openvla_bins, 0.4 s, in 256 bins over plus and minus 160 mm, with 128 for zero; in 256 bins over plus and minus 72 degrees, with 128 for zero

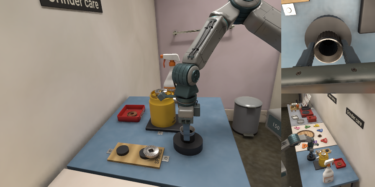R 174 145 605, 13 92 36, 30 -38 88, 53. Base. Camera 1320, -12 -92 -36

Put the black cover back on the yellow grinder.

120 78 116 128 132 130 101 128 128 128
